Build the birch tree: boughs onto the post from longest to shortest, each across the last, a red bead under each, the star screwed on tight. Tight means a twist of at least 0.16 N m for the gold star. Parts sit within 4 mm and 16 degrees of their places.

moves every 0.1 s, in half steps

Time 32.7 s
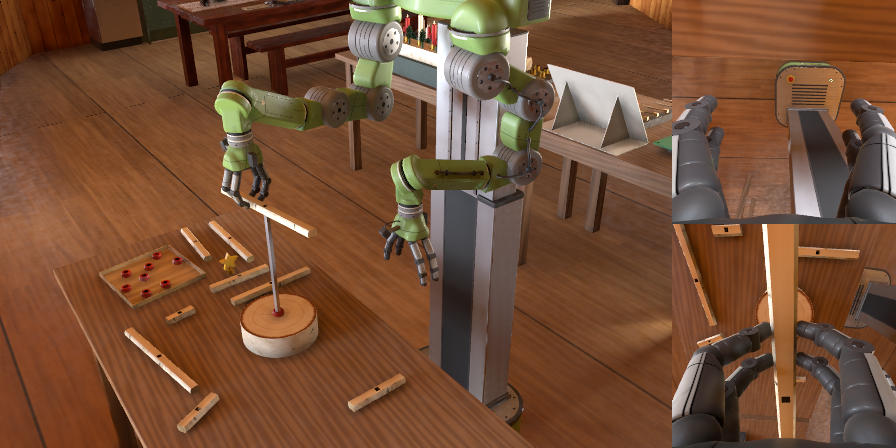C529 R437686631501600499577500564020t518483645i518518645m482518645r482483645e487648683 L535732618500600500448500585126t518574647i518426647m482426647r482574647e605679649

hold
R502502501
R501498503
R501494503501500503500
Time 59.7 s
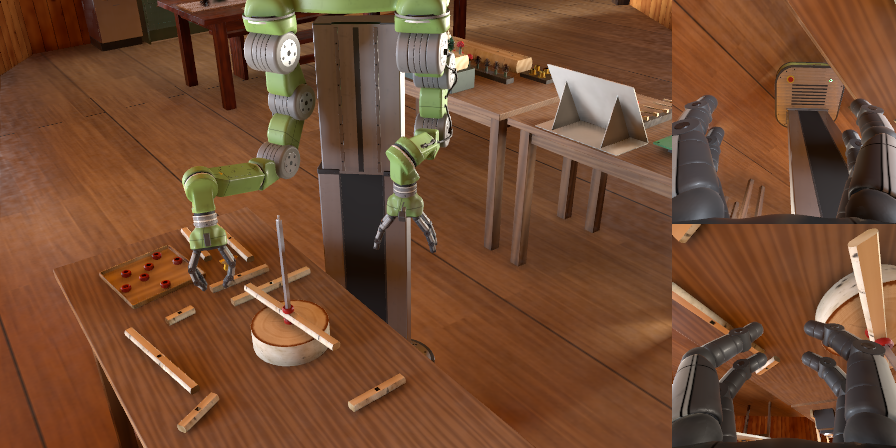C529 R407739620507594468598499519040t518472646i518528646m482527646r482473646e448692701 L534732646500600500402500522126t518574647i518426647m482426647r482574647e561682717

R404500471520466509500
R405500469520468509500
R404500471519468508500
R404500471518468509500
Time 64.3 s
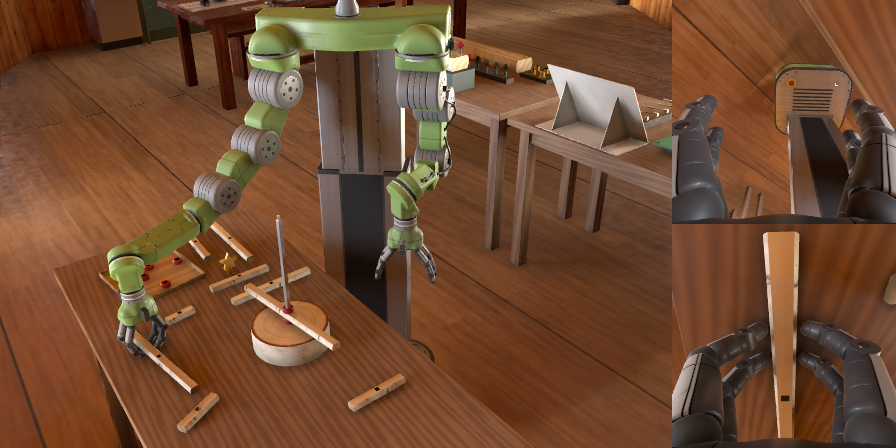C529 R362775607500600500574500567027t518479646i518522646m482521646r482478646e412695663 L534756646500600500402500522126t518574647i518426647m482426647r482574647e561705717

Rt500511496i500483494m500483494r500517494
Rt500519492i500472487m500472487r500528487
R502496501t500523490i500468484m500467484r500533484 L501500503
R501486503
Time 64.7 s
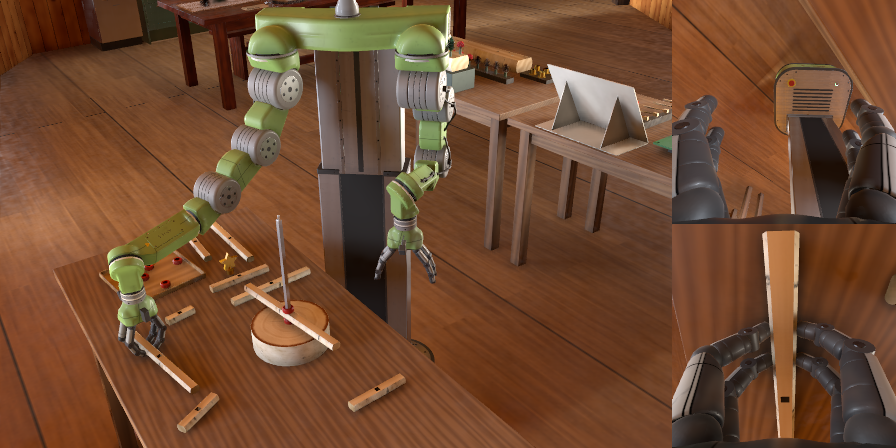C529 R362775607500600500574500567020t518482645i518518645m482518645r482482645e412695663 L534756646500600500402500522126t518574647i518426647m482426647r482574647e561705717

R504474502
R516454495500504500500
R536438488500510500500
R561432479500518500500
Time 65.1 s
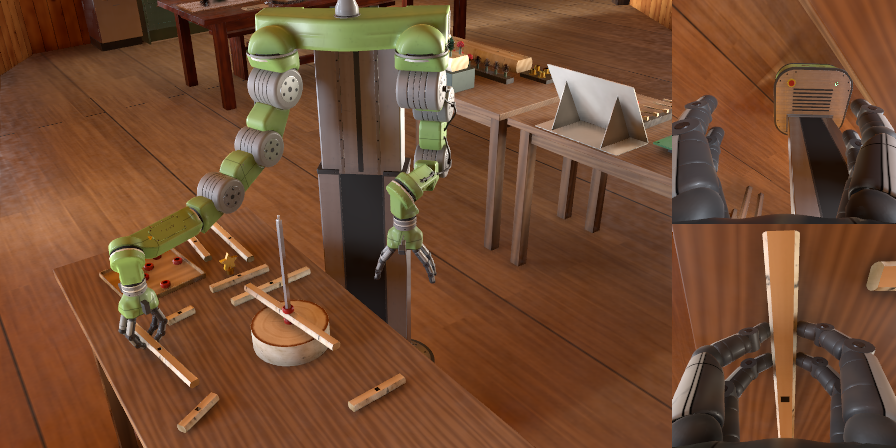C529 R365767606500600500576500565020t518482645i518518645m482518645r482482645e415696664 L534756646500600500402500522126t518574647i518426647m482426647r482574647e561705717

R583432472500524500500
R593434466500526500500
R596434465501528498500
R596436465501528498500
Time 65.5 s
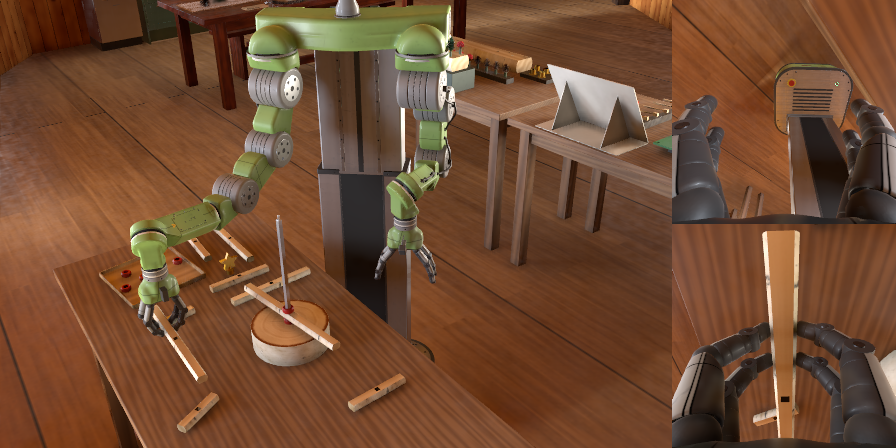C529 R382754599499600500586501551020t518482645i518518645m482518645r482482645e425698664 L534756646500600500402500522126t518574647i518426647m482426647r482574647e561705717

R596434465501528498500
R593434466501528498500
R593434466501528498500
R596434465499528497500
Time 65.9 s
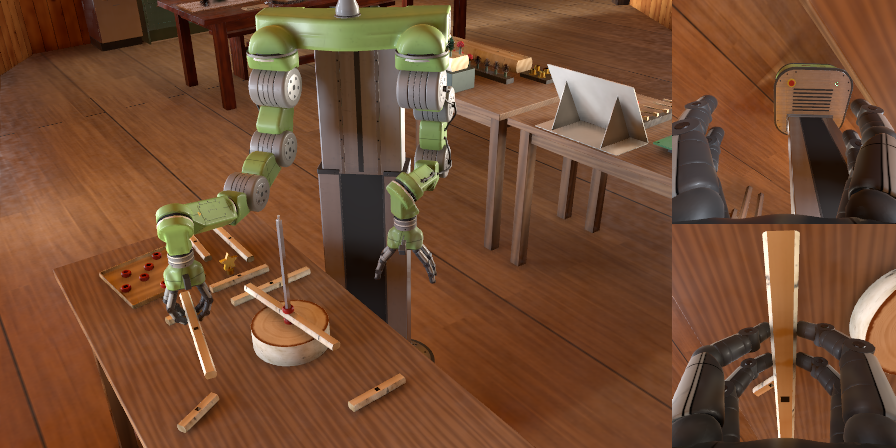C529 R401741592499600500595501532020t518482645i518518645m482518645r482482645e433695661 L534756646500600500402500522126t518574647i518426647m482426647r482574647e561705717

R596434465499528497500
R595434467501528498500
R593434466501528498500
R593434466501528498500
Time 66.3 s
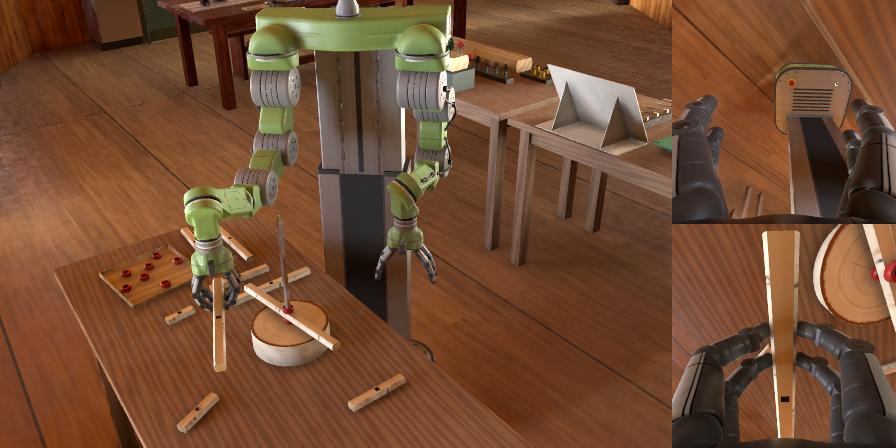C529 R421728585499600500599501513020t518482645i518518645m482518645r482482645e440689656 L534756646500600500402500522126t518574647i518426647m482426647r482574647e561705717

R593434466500526500500
R593434466500528500500
R592436468498528499500
R592434468499528497500
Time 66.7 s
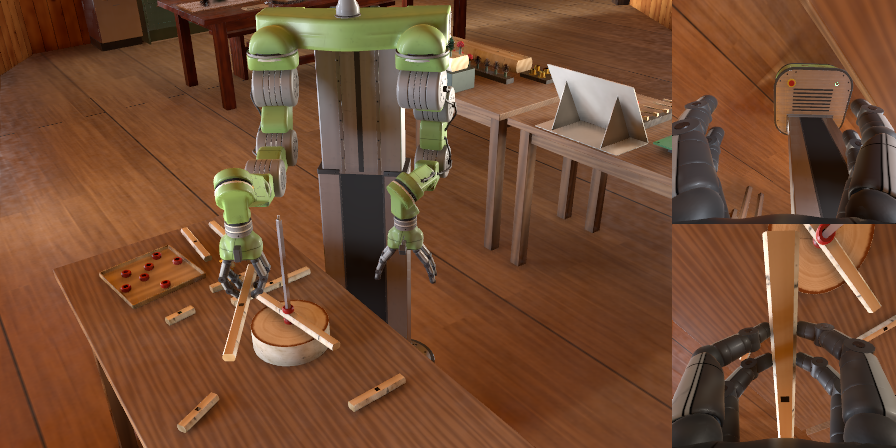C529 R440715578499600500600501492020t518482645i518518645m482518645r482482645e447680649 L534756646500600500402500522126t518574647i518426647m482426647r482574647e561705717

R591434470499526497500
R591434470498526499500
R591436470500526500500
R592434468500528500500
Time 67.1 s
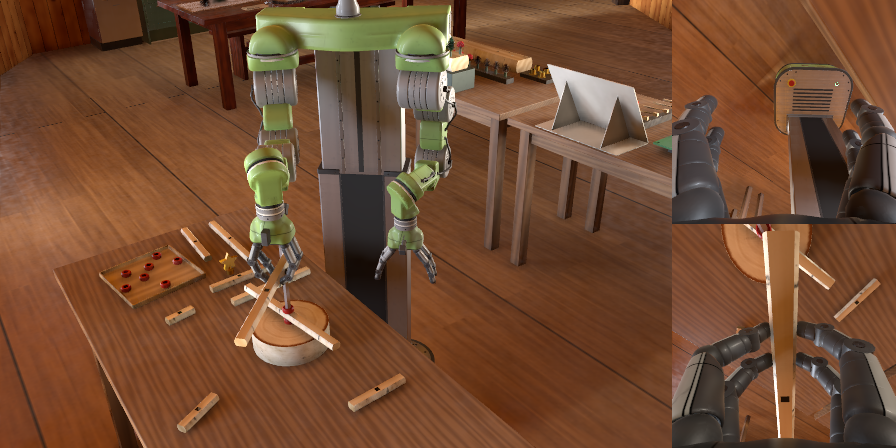C529 R459702571499600501596501473020t518482645i518518645m482518645r482482645e456667642 L534756646500600500402500522126t518574647i518426647m482426647r482574647e562705717

R592434468498528499500
R592434468498526499500
R589436470498526499500
R580440473498524499500
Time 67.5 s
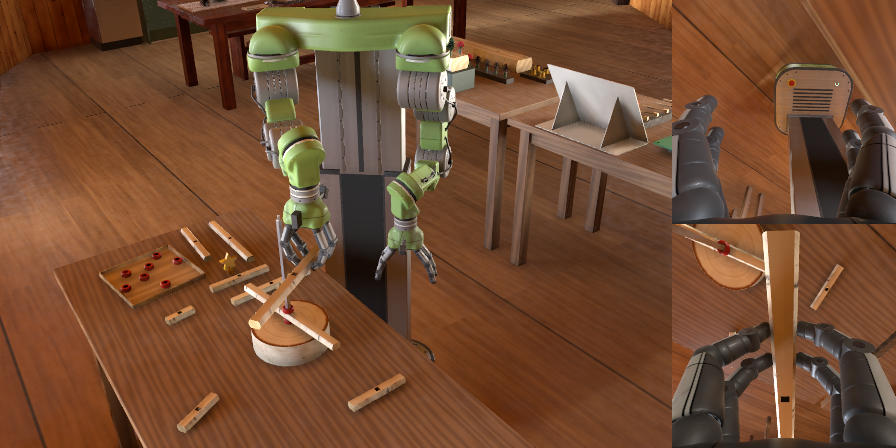C529 R478689564499600501589501455020t518482645i518518645m482518645r482482645e466653634 L534756646500600500402500522126t518574647i518426647m482426647r482574647e562705717

R567450477496520498500
R547464484496514498500
R527478492496510498500
R510488498
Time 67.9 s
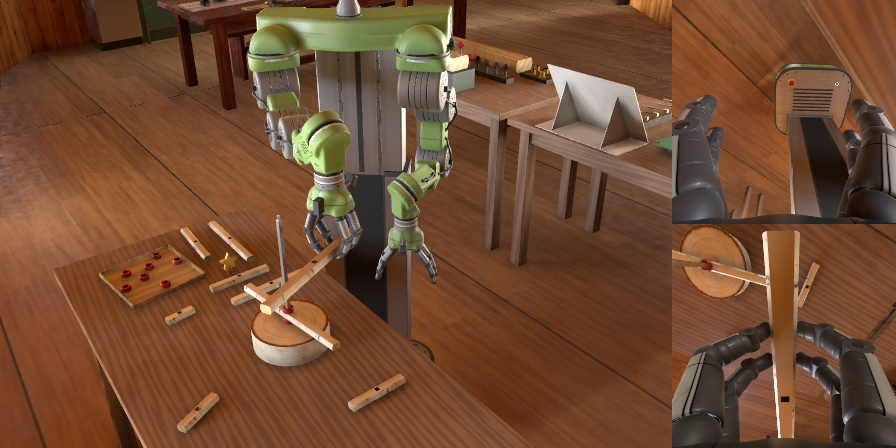C529 R489681560500600501583501445020t518482645i518518645m482518645r482482645e472646630 L535756646500600500402500522126t518574647i518426647m482426647r482574647e562705717

Re498464508
hold
Re498466508
Re498464508
Re498464508
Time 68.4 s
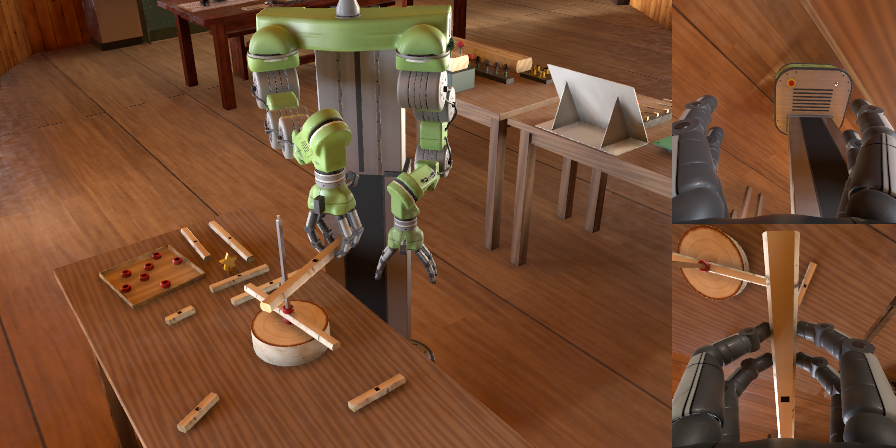C529 R489681559500600500583500444020t518482645i518518645m482518645r482482645e472646630 L534756646500600500402500522126t518574647i518426647m482426647r482574647e561705717

hold
R495496504
hold
R497498505
Re498466508
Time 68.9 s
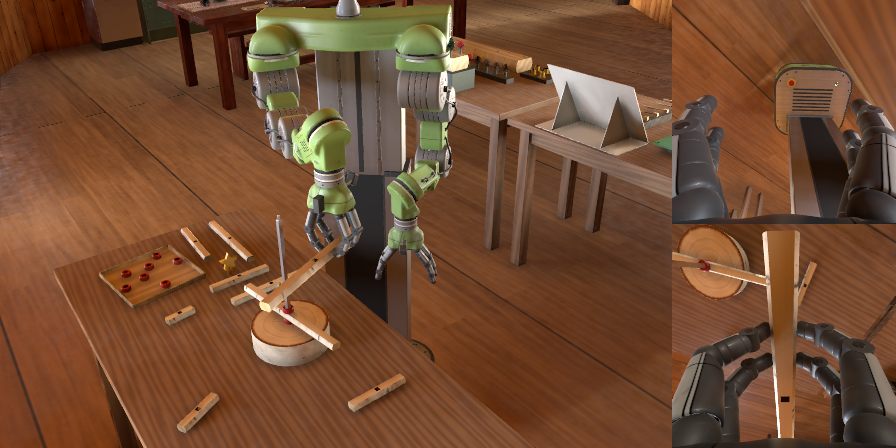C529 R489680560500600500583500445020t518482645i518518645m482518645r482482645e472646630 L534756646500600500402500522126t518574647i518426647m482426647r482574647e561705717

Re498464508
hold
hold
B497501498
B488503491
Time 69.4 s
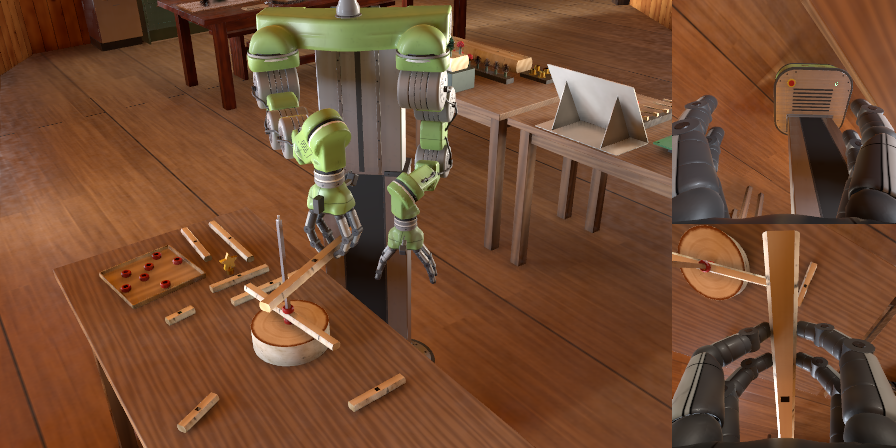C529 R489681560500600500583500444020t518482645i518518645m482518645r482482645e472646630 L534757646500600500402500522126t518574647i518426647m482426647r482574647e562705717

R500496504499500502500 B474507482
R501494512 B461511472
B450514464
B442516459
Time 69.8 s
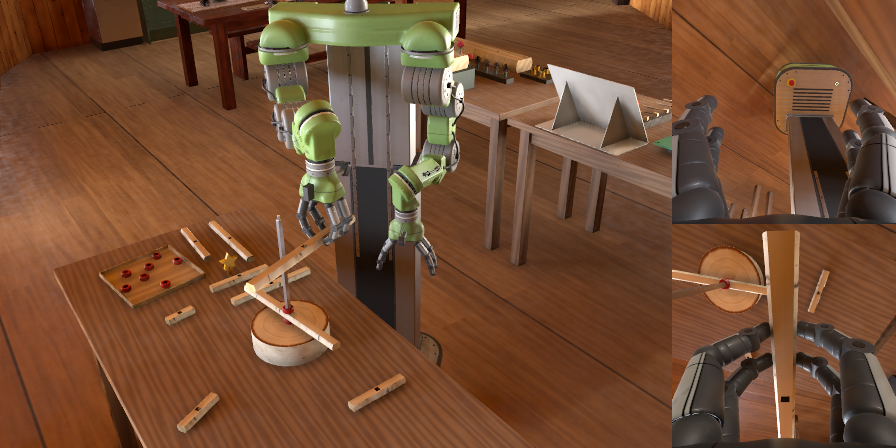C529 R484681577500600500578500437020t518482645i518518645m482518645r482482645e473646646 L537756660500600500405500530126t518574647i518426647m482426647r482574647e569705727

B438518456
B438518455
B441517457
B447515462
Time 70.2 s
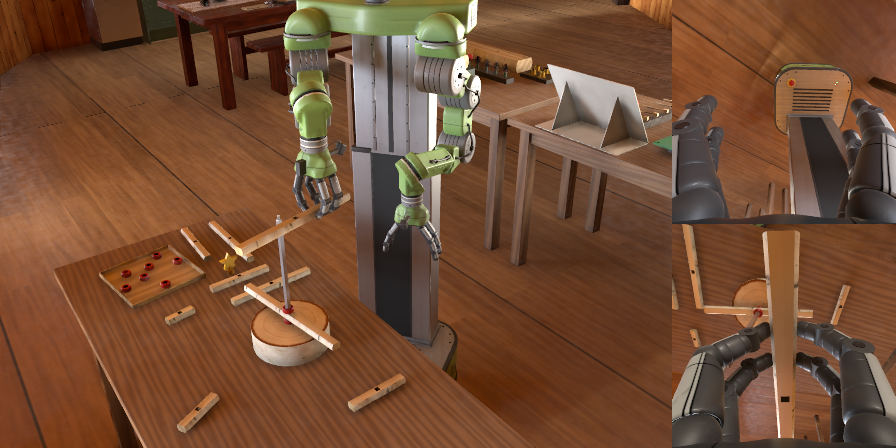C529 R480680605500600500570500428020t518482645i518518645m482518645r482482645e478646673 L543756679500600500409500542126t518574647i518426647m482426647r482574647e582705741

B456513468
Ri500470486r500532484 B469509477
B482505486
hold
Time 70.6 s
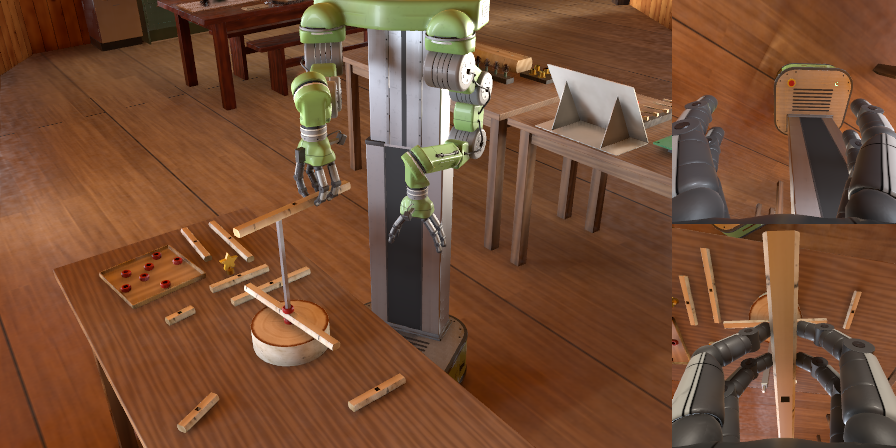C529 R480680618499600500565500424020t518482645i518518645m482518645r482482645e482646688 L547756688499600500412500547126t518574647i518426647m482426647r482574647e591705748

hold
hold
hold
hold
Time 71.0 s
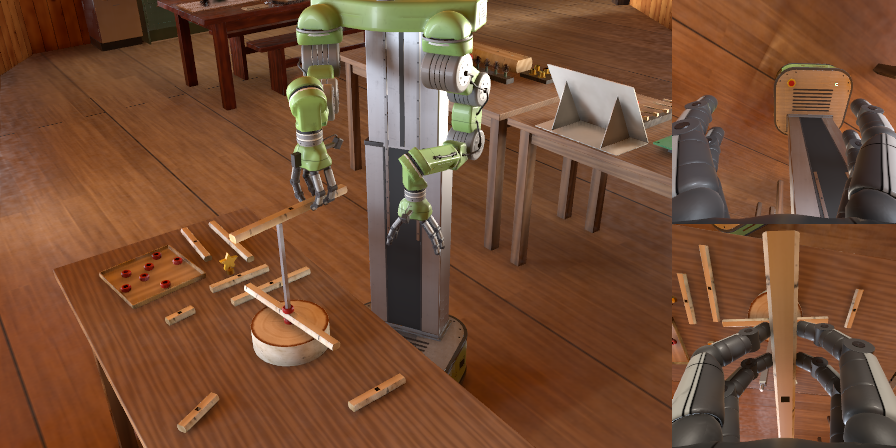C529 R478681615500600500565500424020t518482645i518518645m482518645r482482645e481646688 L545757686500600500412500547126t518574647i518426647m482426647r482574647e591705748

hold
R491500509
R476506507
R459506512 L496500498
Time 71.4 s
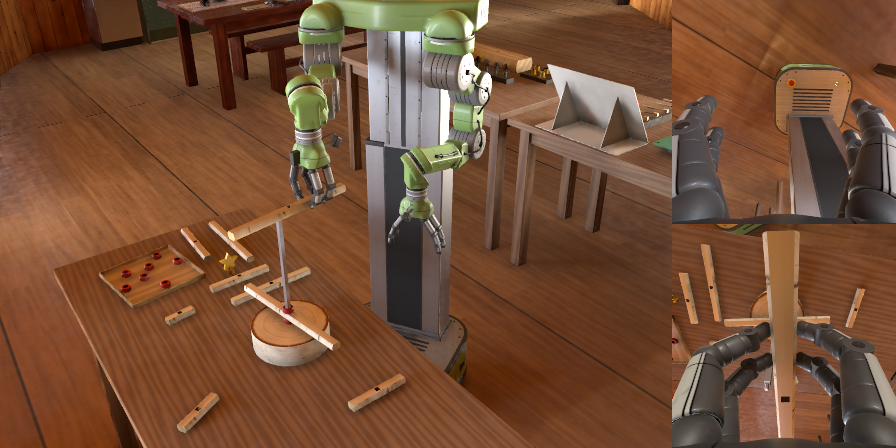C529 R476681617500600500565500424020t518482645i518518645m482518645r482482645e480646689 L546756687500600500412500547126t518574647i518426647m482426647r482574647e591705749

R455502521e479494518 Le496504498
R465504522e483496518
R480510516e492504511
R494516511e495512504
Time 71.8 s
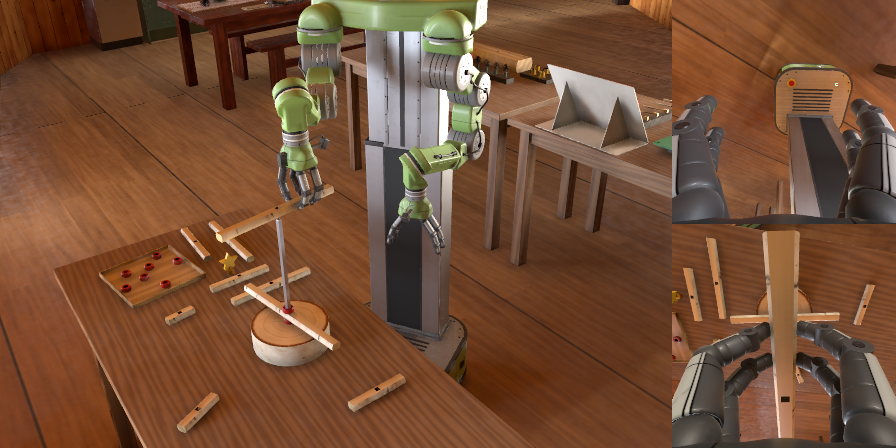C529 R470683620500600500565500424020t518482645i518518645m482518645r482482645e477647692 L546756687500600500412500547126t518574647i518426647m482426647r482574647e591706748

R500520504e499514502
R501522503e500514500
R499518502e500512500
R498510504
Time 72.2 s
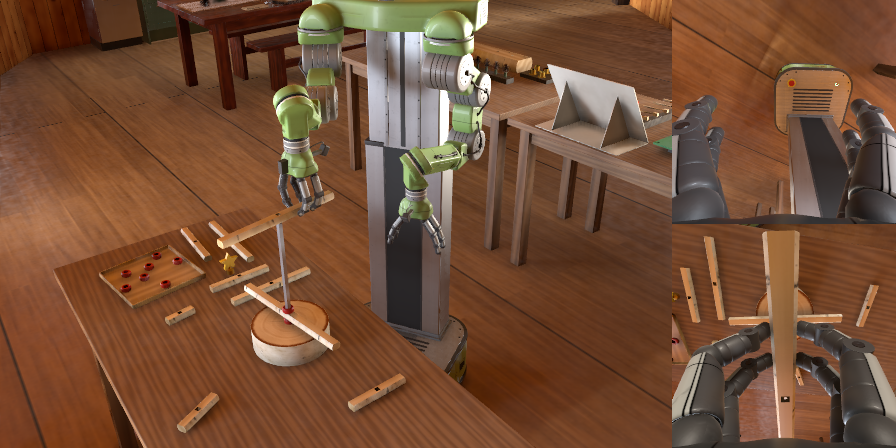C529 R470688620500600500565500424020t518482645i518518645m482518645r482482645e477650693 L546757687500600500412500547126t518574647i518426647m482426647r482574647e591706748

hold
hold
hold
R500508504
R498522504
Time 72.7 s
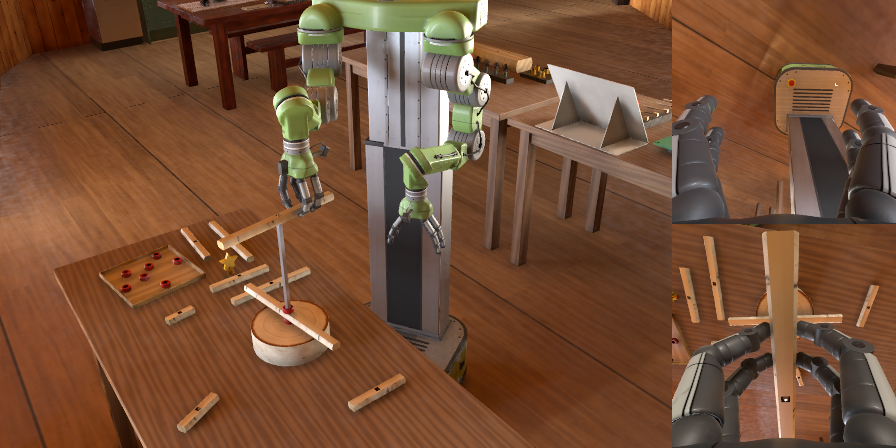C529 R470688620500600500565500424020t518482645i518518645m482518645r482482645e477651693 L546756687500600500412500547126t518574647i518426647m482426647r482574647e591706748

R498544504e501526503
R498562504e500530509
R500582504e499546511
R500596504
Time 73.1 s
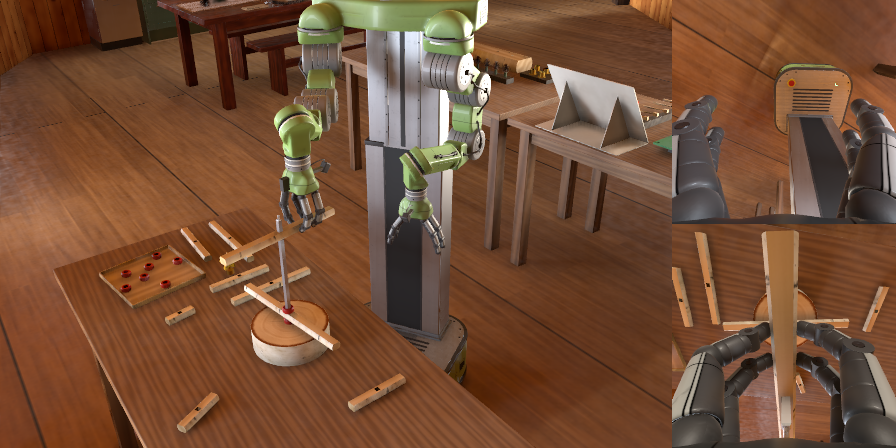C529 R470701620500600500565500424020t518482645i518518645m482518645r482482645e477657694 L546756687500600500412500547126t518574647i518426647m482426647r482574647e591706748

R500604504
R498604504
R498606504
R498606504
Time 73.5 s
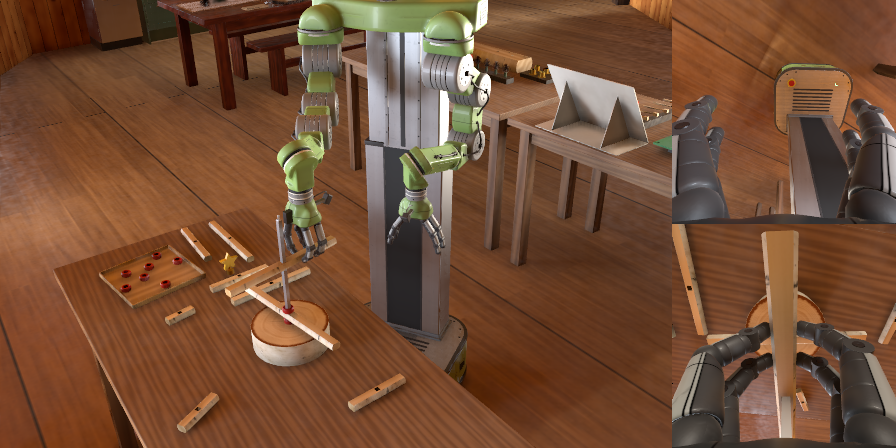C529 R469722620500600501565501424020t518482645i518518645m482518645r482482645e477671696 L546756687500600500412500547126t518574647i518426647m482426647r482574647e591706748

R500604504
R500596504
R500580504
R500562504
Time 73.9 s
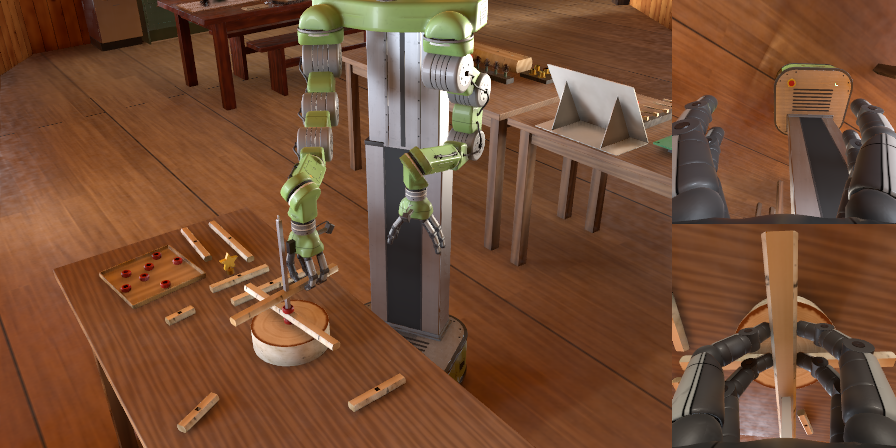C529 R470742620500600501565501424020t518482645i518518645m482518645r482483645e477680697 L546756687500600500412500547126t518574647i518426647m482426647r482574647e591706748

R500542504
R499526502
hold
hold
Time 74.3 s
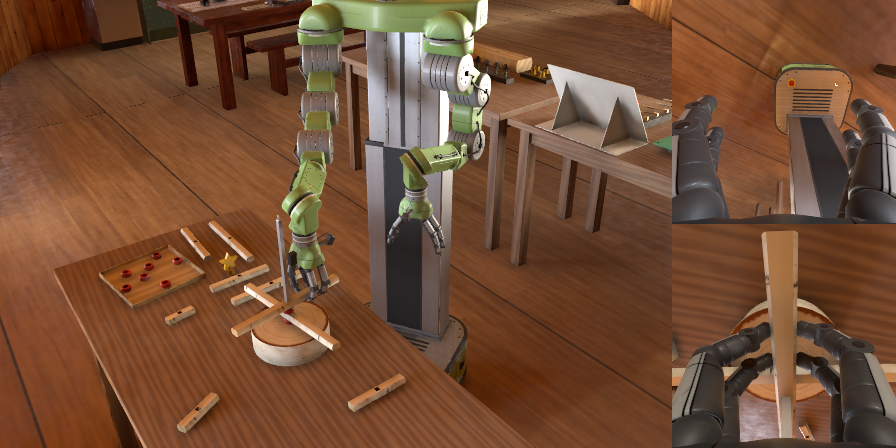C529 R470749620500600500565500424020t518482645i518518645m482518645r482483645e477681697 L546756687500600500412500547126t518574647i518426647m482426647r482574647e591706748

R500500504
hold
hold
Rt501516493i500477490m500475488r500524489
Rt500506498i500492497m500491497r500509497
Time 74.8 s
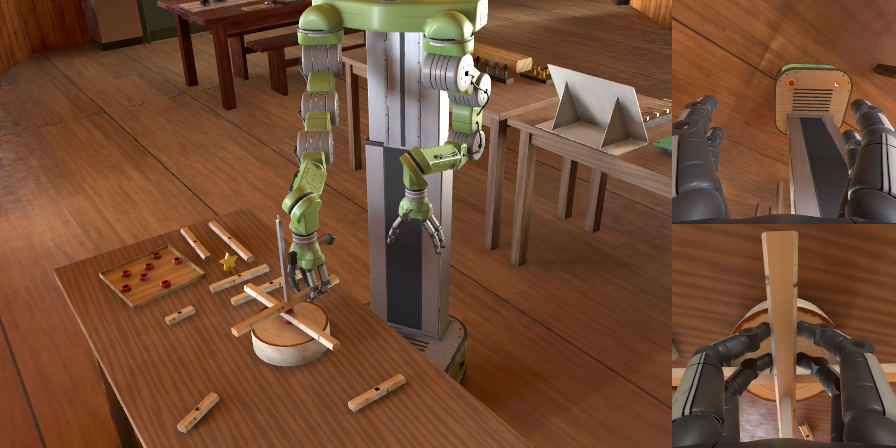C529 R470749620499600500565500424020t518482645i518518645m482518645r482482645e477682697 L546756687500600500412500547126t518574647i518426647m482426647r482574647e591706748

R498500504t500499500i500501500m500500501r500499500
Rt500499500i500501500m500501500
Rt500498500i500501500m500501500r500499500
Rt500498500i500501500m500501499r500498500
